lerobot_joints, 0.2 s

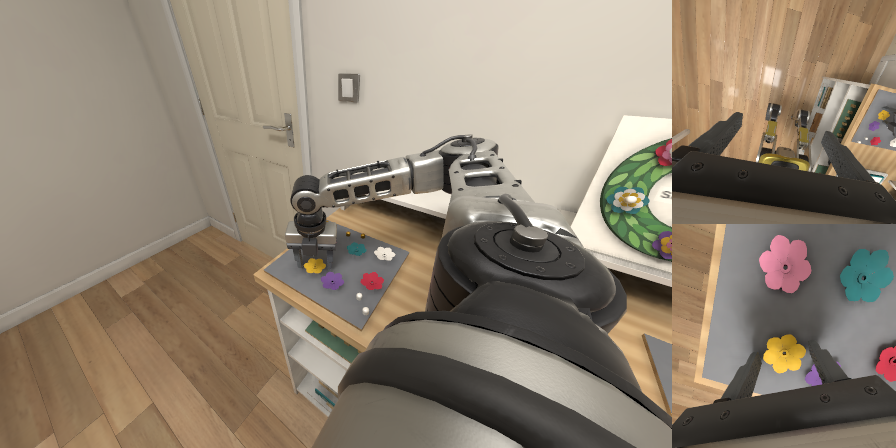R joints 85 81 -99 113 77 -77 93, 373 -396 26, 5 -9 -99, -86 -52 0, 66. L joints 150 22 -120 84 -36 97 -130, 389 106 395, 0 0 -100, 0 -100 0, 110. Torso joints 376. Base. Head -56 35. Camera 89 -73 446, 46 -68 -57, -83 -56 0
{"right_j1.pos": 84.5, "right_j2.pos": 80.9, "right_j3.pos": -99.1, "right_j4.pos": 113.1, "right_j5.pos": 77.2, "right_j6.pos": -77.3, "right_j7.pos": 93.3, "right_grip.pos": 60, "left_j1.pos": 150.4, "left_j2.pos": 21.7, "left_j3.pos": -119.5, "left_j4.pos": 83.5, "left_j5.pos": -36.4, "left_j6.pos": 97.3, "left_j7.pos": -129.8, "left_grip.pos": 100, "t1.pos": 376.1, "forward.pos": 0.0, "left.pos": 0.0, "turn_left.pos": 0.0, "pan.pos": -56.0, "tilt.pos": 35.1}

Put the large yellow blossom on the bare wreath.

{"right_j1.pos": 84.5, "right_j2.pos": 80.9, "right_j3.pos": -99.1, "right_j4.pos": 113.1, "right_j5.pos": 77.2, "right_j6.pos": -77.3, "right_j7.pos": 93.3, "right_grip.pos": 57, "left_j1.pos": 150.3, "left_j2.pos": 21.7, "left_j3.pos": -119.5, "left_j4.pos": 83.5, "left_j5.pos": -36.4, "left_j6.pos": 97.3, "left_j7.pos": -129.8, "left_grip.pos": 100, "t1.pos": 376.1, "forward.pos": -0.2, "left.pos": 0.0, "turn_left.pos": 0.0, "pan.pos": -55.9, "tilt.pos": 35.1}
